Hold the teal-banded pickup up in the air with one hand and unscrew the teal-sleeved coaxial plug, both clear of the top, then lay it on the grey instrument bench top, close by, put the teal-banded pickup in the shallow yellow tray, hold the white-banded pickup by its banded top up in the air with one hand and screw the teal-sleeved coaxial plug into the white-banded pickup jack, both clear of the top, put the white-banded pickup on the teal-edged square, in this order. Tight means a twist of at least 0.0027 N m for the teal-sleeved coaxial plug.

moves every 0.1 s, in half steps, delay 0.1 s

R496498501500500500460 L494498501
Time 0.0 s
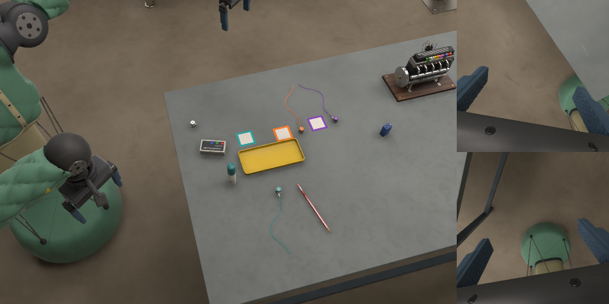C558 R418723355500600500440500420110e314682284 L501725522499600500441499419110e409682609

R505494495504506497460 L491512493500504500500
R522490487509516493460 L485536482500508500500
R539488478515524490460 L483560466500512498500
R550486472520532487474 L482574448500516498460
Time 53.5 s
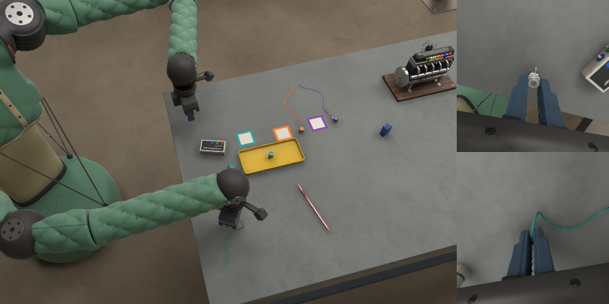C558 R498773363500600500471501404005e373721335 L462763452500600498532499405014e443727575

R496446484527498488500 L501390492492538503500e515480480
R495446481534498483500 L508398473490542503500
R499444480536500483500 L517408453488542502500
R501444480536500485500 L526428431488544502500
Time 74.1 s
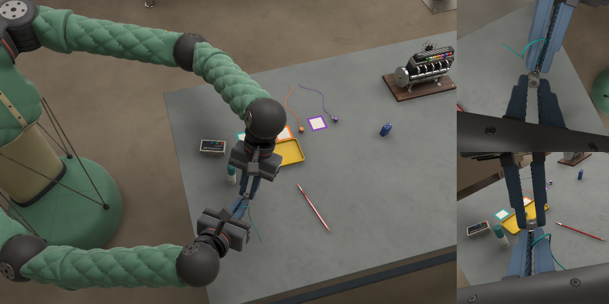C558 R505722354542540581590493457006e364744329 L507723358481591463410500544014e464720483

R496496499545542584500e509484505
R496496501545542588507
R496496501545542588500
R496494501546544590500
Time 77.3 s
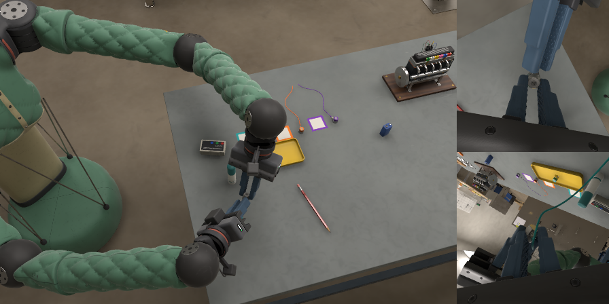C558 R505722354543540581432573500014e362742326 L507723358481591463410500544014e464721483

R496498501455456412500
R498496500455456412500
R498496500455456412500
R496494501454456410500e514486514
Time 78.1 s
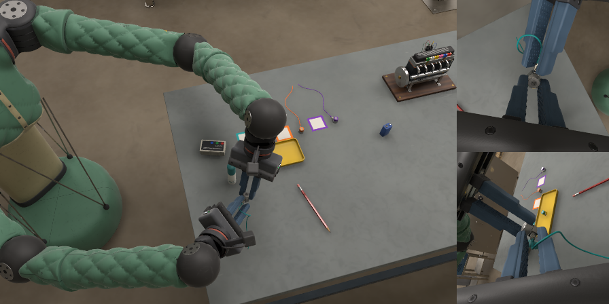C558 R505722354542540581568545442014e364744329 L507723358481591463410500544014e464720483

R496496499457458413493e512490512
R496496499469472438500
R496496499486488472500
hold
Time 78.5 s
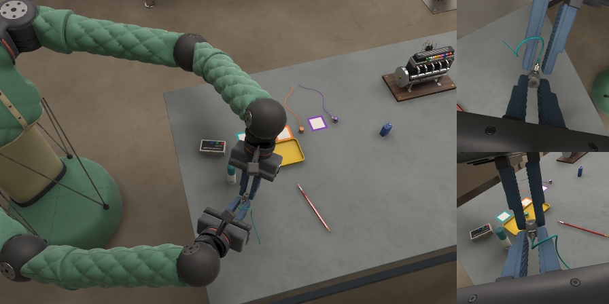C558 R505722354543540581590489458006e364745329 L507723358482591463410500544014e464721483

R496496501501502504500
R496496501515514530500
R496496501534532564500
R498496500545542582500
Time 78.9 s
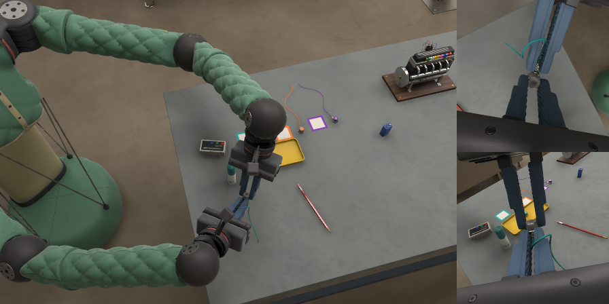C558 R505722354542540581589498454006e364745329 L507723358481591463410500544014e464721483

R496496499545544588500e511482506
R496496501545542588500
R496496501547544588500
R496496501547544588500e511484506
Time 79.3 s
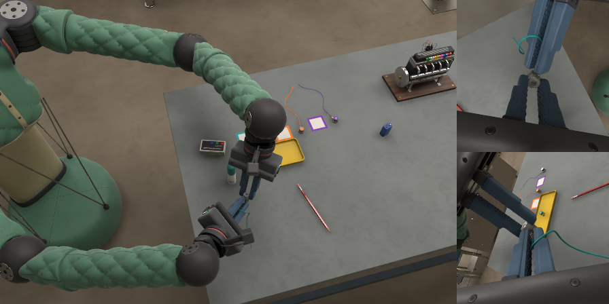C558 R505722354543540581552563442006e364744328 L507723358481591463410500544014e464720483

R496496501545544588500
R496496501546542590500
R496496501548544590500
R498496500547544588500e511482506
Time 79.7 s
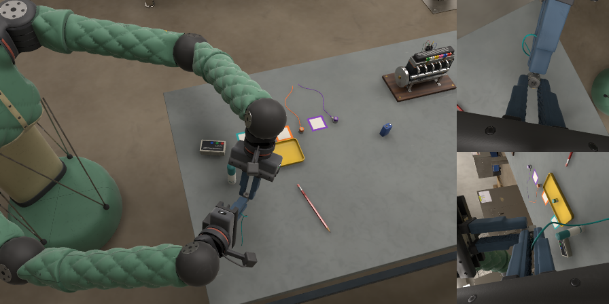C558 R505722354542541581482591463006e363743327 L507723358481591463410500544014e464720483

R496496501545544588500
R496496501546544590500
R496496501547544588500
R496496501547544586500
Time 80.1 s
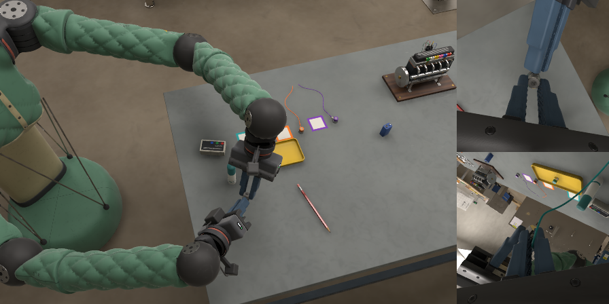C558 R505722354542541581419557513006e363742326 L507723358481591463410500544014e464720483

R496496501548544590500e509482505
R496496501548544590500
R496496501548546592500
R498494502546546592500e502460490
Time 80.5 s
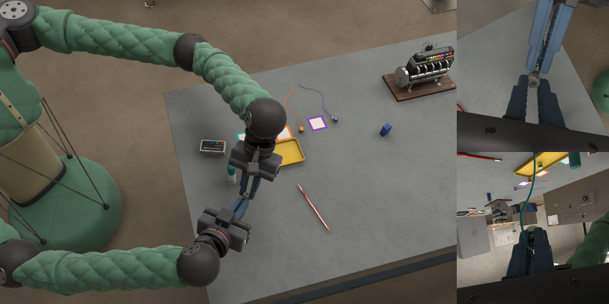C558 R505722354542540581412496548006e362741325 L507723358482591463410500544014e464721483

R498494502543540583500e494434471
R496494499525524547500
R493496497508508515500
hold
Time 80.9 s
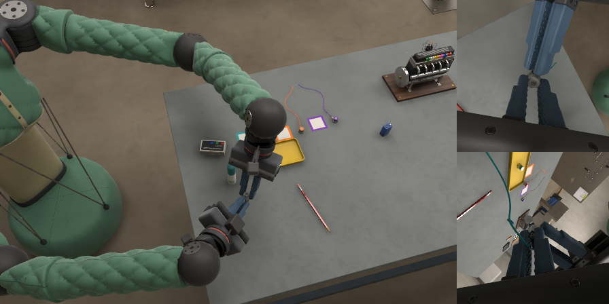C558 R505722354543540581445441558006e359733318 L507722358482591462410500544014e464720483

R498496500
hold
hold
R496494499500500500500
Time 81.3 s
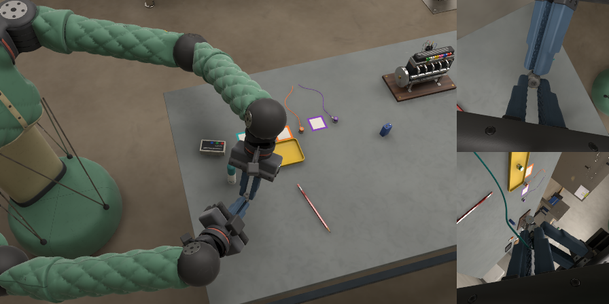C558 R505722354543540581445440558006e359733318 L507723358481591462410500544014e464721483

hold
R496496501500500500510
R496496501500500500508
hold
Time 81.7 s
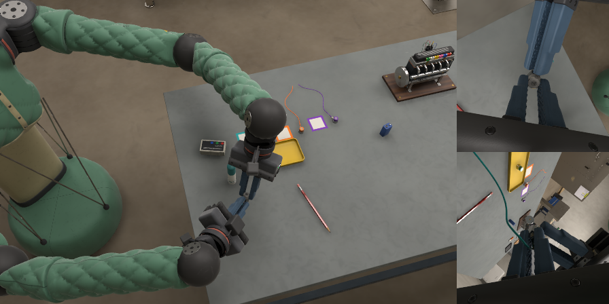C558 R505722354542540581446440558006e359733318 L507723358481591462410500544014e464721483

R496496499
R496496499492494485500
R496496499474476449500
R496496501460460419500e518502524
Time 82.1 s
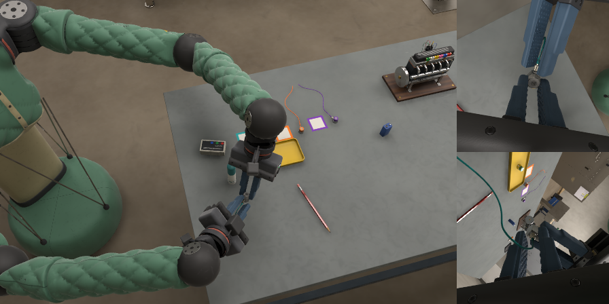C558 R505722354542540581442443559014e359733318 L507723358481591463410500544014e464721483

R496498501454456410500
R496496499452454406500e526516537
R496496501450454406500e535536558
R498498502452454406500
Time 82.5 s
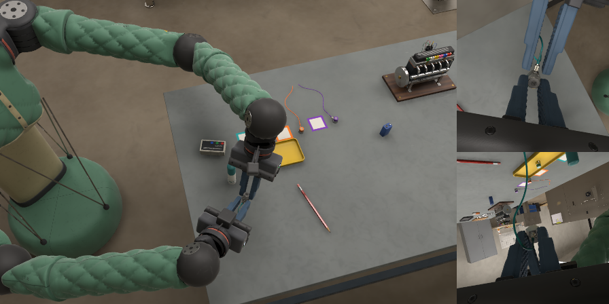C558 R505722354542540581409518538014e361739323 L507723358481591463410500544014e464721483

R496498503454454408500
R496496499454456408500
R496496499455458412500
R496496499455458412500
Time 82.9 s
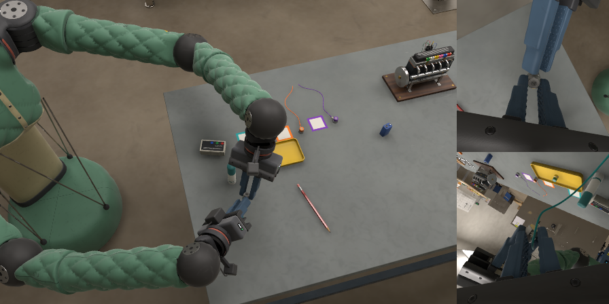C558 R505722354542540581432574499014e363742326 L507723358481591463410500544014e464721483

R496494501452456410500e515488516
R496496501453458414500
R496494499455456412500
R496498501454456410500
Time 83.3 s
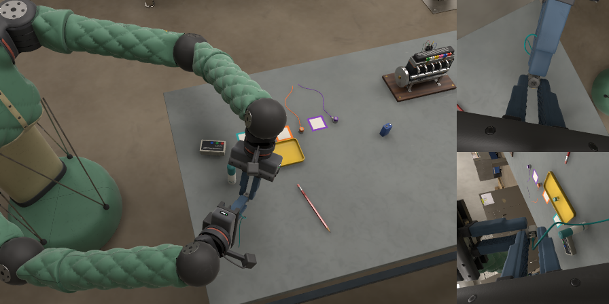C558 R505722354543541581504588453014e363743328 L507723358481591463410500544014e464720483

R498496500455456412500
R496496501452456410500e514488514
R496494501452456410500
R496496499454456410500
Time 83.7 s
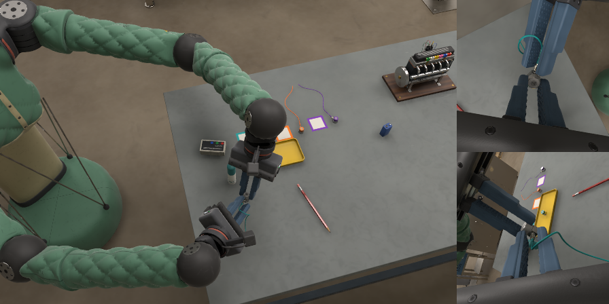C558 R505722354542540581562553442014e364744329 L507723358481591463410500544014e464720483

R496496501457458413493
R496496501469472440500
R496496499486488476500
hold
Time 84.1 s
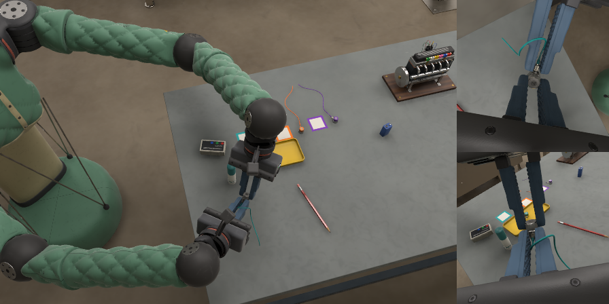C558 R505722354542540581590491457006e364745330 L507723358481591463410500544014e464721483

R496496499502502502500
R496496501517516530497e509484505
R496496501534532564500
R496496499543540583500
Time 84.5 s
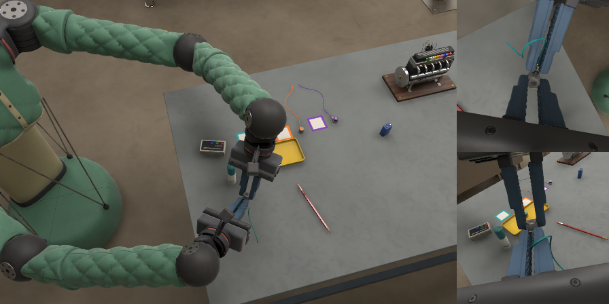C558 R505722354542540581589498454005e364745329 L507723358481591463410500544014e464721483

R496496501545542586507
R498496500546544590500e511480506
R496496501546544590500
R496494499545544588500
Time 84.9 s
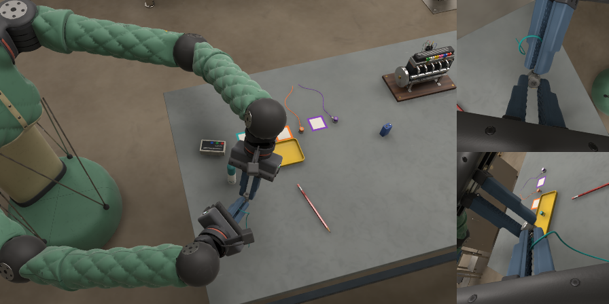C558 R505722354542540581552563442005e364744328 L507723358481591463410500544014e464721483

R496494501548544590500
R496496501547544588500e513482506
R496496501547544588500
R496496499545544588500
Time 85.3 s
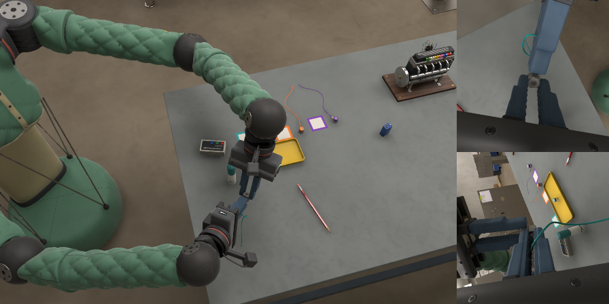C558 R505722354543540581473591469006e363743327 L507723358481591463410500544014e464721483

R496496499545544588500
R496496501547544588500e511482504
R496496501547544588500
R496496499548546592500
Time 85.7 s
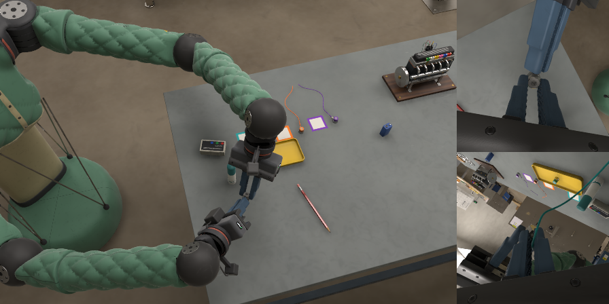C558 R505722354543540581419557514006e362742325 L507723358481591463410500544014e464721483

R496496501548546592500
R498496500548544592500
R498496500548546594500e511478506
R496494503548546592500e499456482
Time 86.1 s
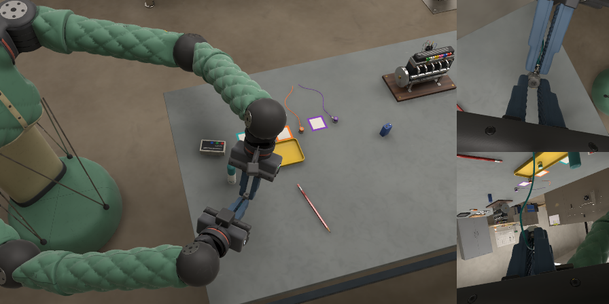C558 R505722354542540581413494548006e362741325 L507723358482591463410500544014e464721483

R496494501540540577510e494440471
R495494497523522543508
Re513478508
R496498501500500502500
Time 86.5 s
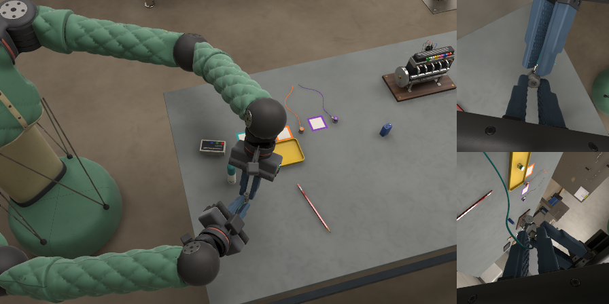C558 R505722354543540581445440558016e359733318 L507722358482591463410500544014e464721483

R496496501492492487500
R496498501475476451500
R496496501460462419500
R496496501454456410500e532536552
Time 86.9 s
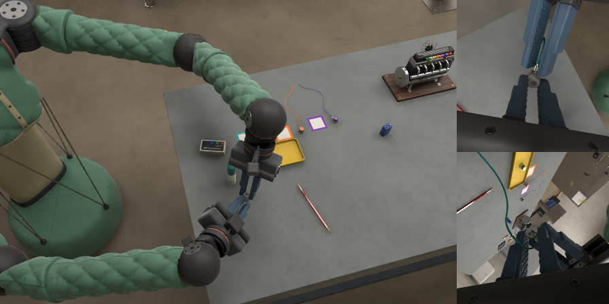C558 R505722354542540581433454558014e359733318 L507723358481591463410500544014e464721483

R496496501452454408500
R496502503455456412500
R496496499454456410500
R496498499452456410500
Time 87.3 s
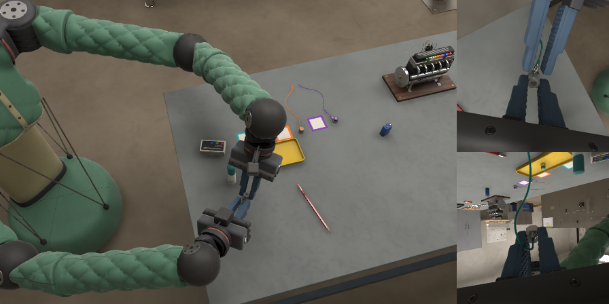C558 R505722354542540581410525535014e362740324 L507723358481591463410500544014e464721483

R496494501454458410500
R496494503454456410500
R496496501455456412500
R498498500453456412500
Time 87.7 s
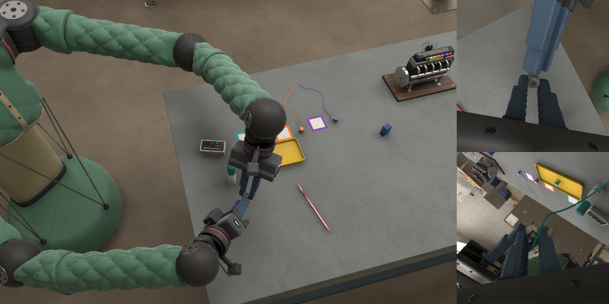C558 R505722354543540581443581490014e362742326 L507723358481591463410500544014e464721483

R496498499455456412500e515490516
R496496499454456410500
R496496499454458410500
R496496501457460417493
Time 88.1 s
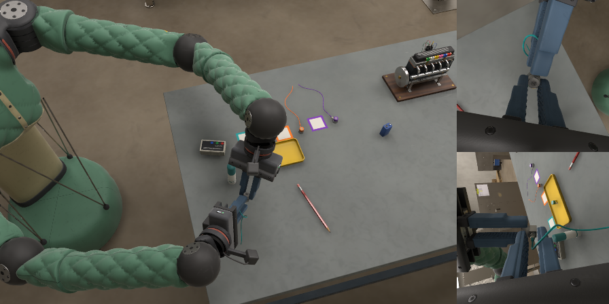C558 R505722354542540581520584449014e363744327 L507723358481591463410500544014e464721483

R496494501472474448500
R498494500489490479500
hold
R496496501503504506500
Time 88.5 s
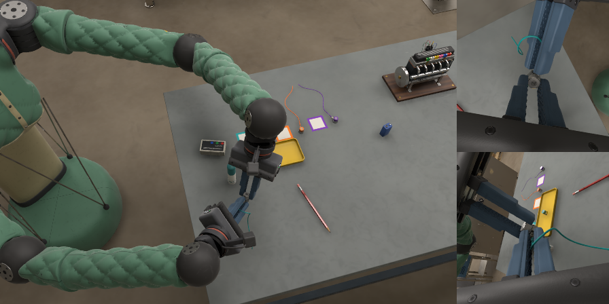C558 R505722354542540581552563442006e364744328 L507723358482591462410500544014e464721483

R496496501520518538500e509482507
R496496499537534569500
R498494498545542584500
R496496501546546590500
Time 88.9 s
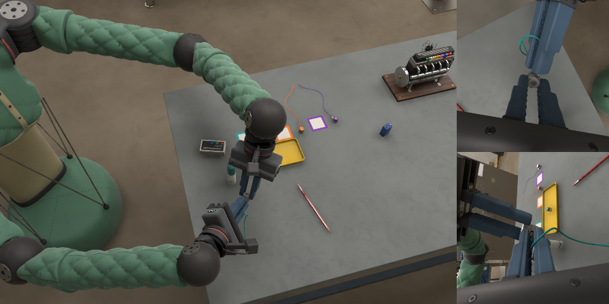C558 R505722354542540581517584449006e363743327 L507722358482591462410500544014e464721483

R496496501545544588500e511482506
R496496499548544590500
R496496499547544588500
R496496499545544588500
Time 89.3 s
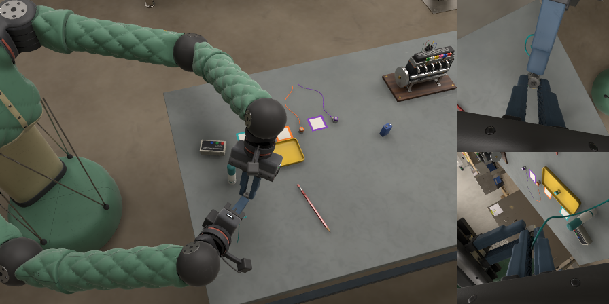C558 R505722354542540581448584485006e363742326 L507723358482591462410500544014e464720483

R498496500545544588500e511480504
R498496500545544588500
R496496499548544590500
R496494499548544590500
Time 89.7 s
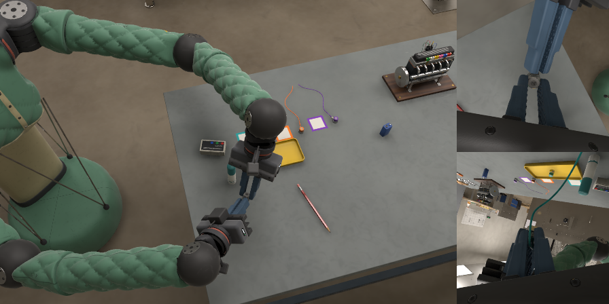C558 R505722354542540581410532531006e362740324 L507723358482591463410500544014e464721483

R496496501545544588500
R496494501546546592500e506470497
R496494501548546592500e496440472
R496494499534532564500e495442477
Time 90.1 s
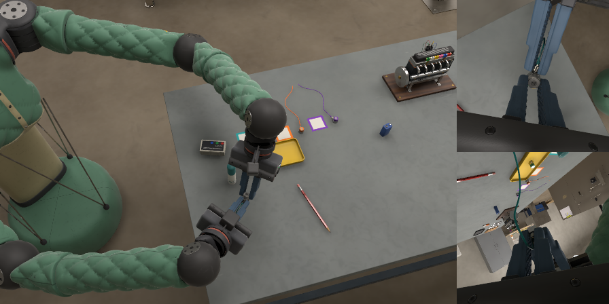C558 R505722355542540581423468556006e361739323 L507723358481591463410500544014e464721483

R495496497517516530500
L498496500500500500500
hold
R496496501
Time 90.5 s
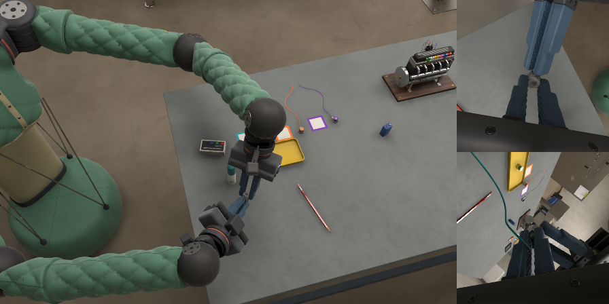C558 R505722354543540581446439558006e358732317 L507722358481591462410500544014e464721483

hold
L496496501
hold
R496496499
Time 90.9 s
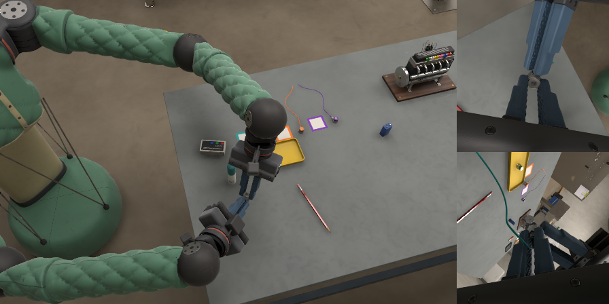C558 R505722354543540581446440558006e358732317 L507723358481591462410500544014e464721483

hold
hold
hold
hold
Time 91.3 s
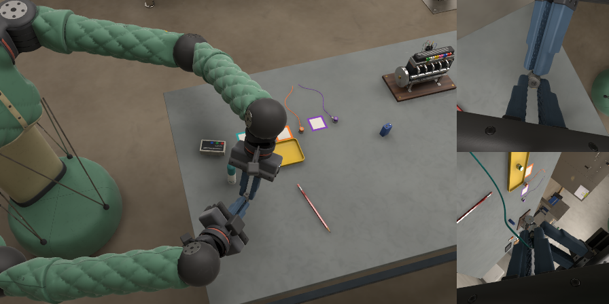C558 R505722354542540581445440558006e358732317 L507723358481591462410500544014e464721483

hold
hold
hold
hold
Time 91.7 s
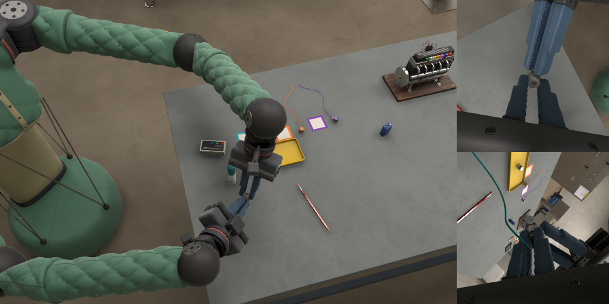C558 R505722354543540581445440558006e358732317 L507723358481591462410500544014e464721483

hold
hold
hold
R496496499500500500510
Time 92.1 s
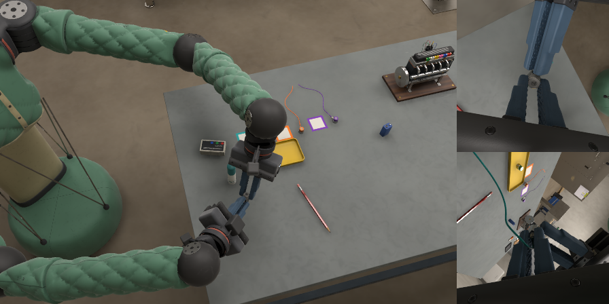C558 R505722354542540581445440558006e359732317 L507723358481591462410500544014e464721483

R496496499500500500508
hold
hold
R496496501497498496500
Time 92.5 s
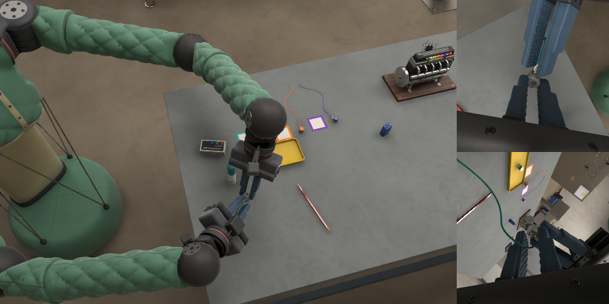C558 R505722354542540581445440558014e358732317 L507723358481591462410500544014e464721483

R496496501483484468500
R496496501466468434500e520502523
R496496501457458413500
R496494501455458412500
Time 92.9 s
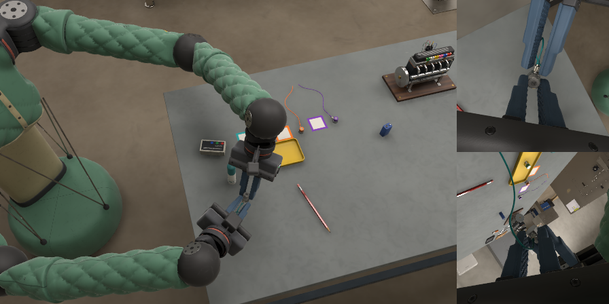C558 R505722354542540581422470555014e359733318 L507723358481591462410500544014e464721483

R496496501455458412500
R496496501455458416496e520500525
R496498499471472444500
R496496499489490477497
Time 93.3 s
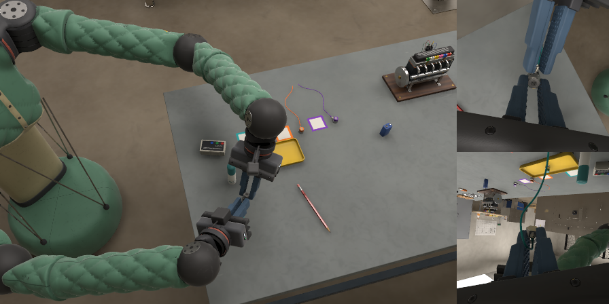C558 R505722354542540581412540526009e360736320 L507723358481591462410500544014e464721483

hold
R498496498500500500497
hold
R496496501503502504500
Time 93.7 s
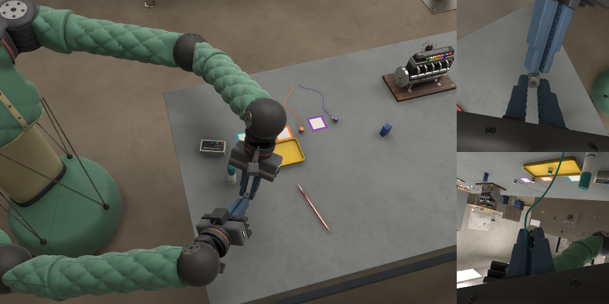C558 R505722354542540581413542525005e360736320 L507723358482591462410500544014e464721483

R496496501517516532506
R496496501534532566500
R496496499543542585500e513480508
R496496501545544586500
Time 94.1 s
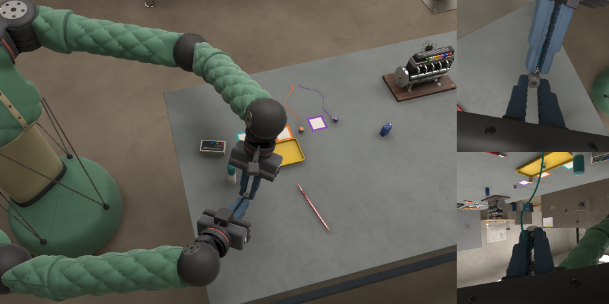C558 R505722354542540581412498547006e359734319 L507723358481591462410500544014e464721483

R496496501545544586500e511478504
R498494500545542584500
R498494500529528556500
R496496501511510523500
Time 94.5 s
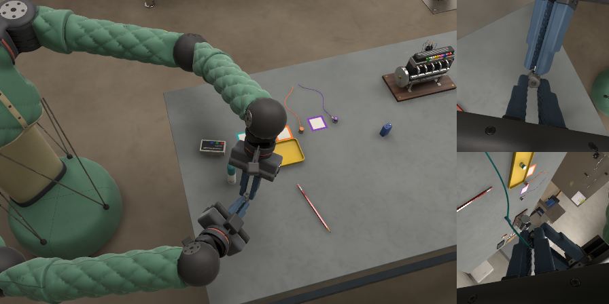C558 R505722354542540581442444558006e358732317 L507723358481591462410500544014e464721483

hold
hold
hold
hold
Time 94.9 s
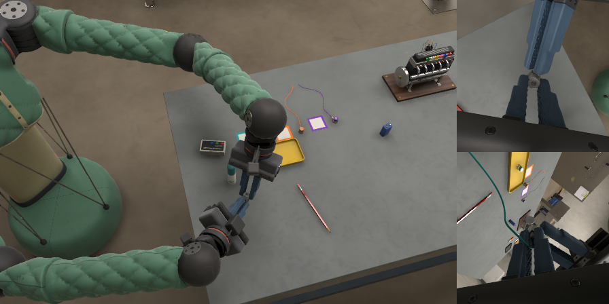C558 R505722354542540581445440558006e359731317 L507723358481591462410500544014e464721483

R496496501500500500525
hold
hold
hold
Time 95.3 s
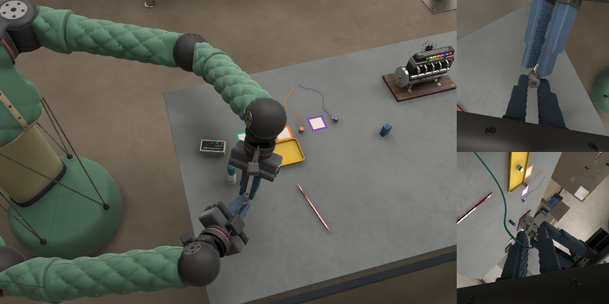C558 R505722354542540581445440558024e359731317 L507723358481591462410500544014e464721483

R495496497499500496529
R490490489489492479500
R485486478478480459500
R481480470469470442500
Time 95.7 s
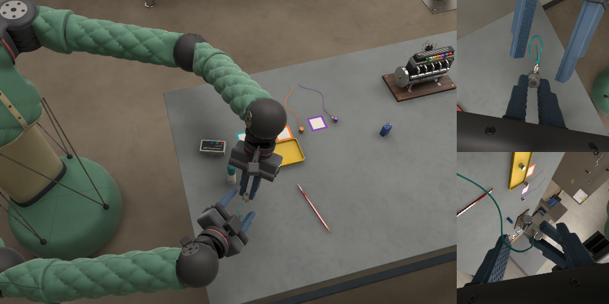C558 R504721353543541581437449559060e358732317 L507723358481591462410500544014e464721483

R478480463466466432500 L496494503
R473472451471472442500e500490498 L491482520
R467468442480480459500 L484468543500502500500
R463462439489490477500 L477452566501514494500
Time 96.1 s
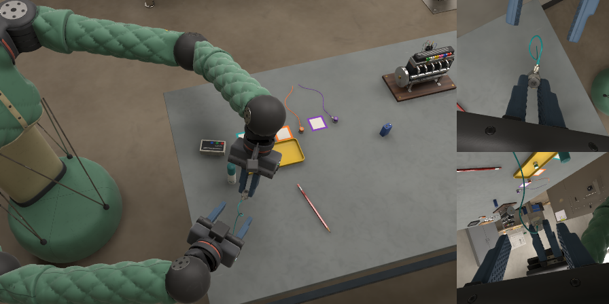C558 R500717344543540581413493549060e356732314 L506721361481591462410500544014e464721485

R463466441 L475442578502528486500
R468470446 L472436585501538482500
R475478457 L472438587503542481500e504462554
R486486476 L471446591505542481500e502446570
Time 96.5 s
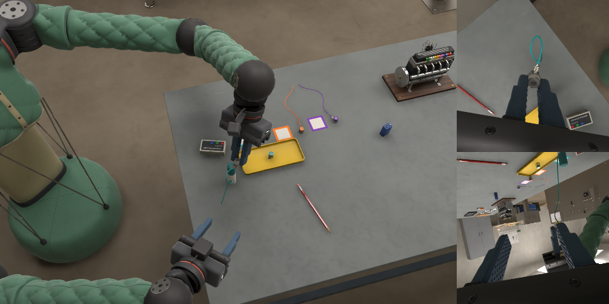C558 R493711332543540581412500547060e351730309 L501710378484593466422509562014e465718497

L470452597505544481500e500438581
R496494503 L468474600504544483500e494464582
R496496501e518492515 L469490606504546485500e491474586
Re518494515 L469514604506546485500e485484587
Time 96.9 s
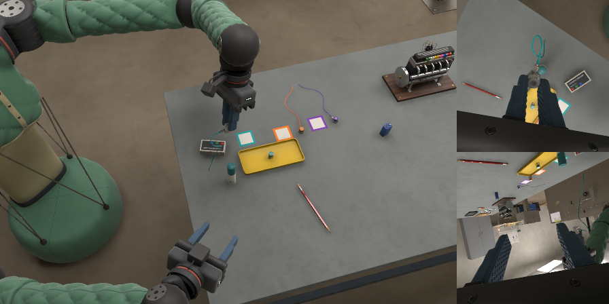C558 R492710330543540581412500547060e350728308 L496703398488596474447516583014e465706517

L470528597506546485500e484502583
L469540594506546487500e483520575
L469548592508546487500e479522576
L469552594508546489500
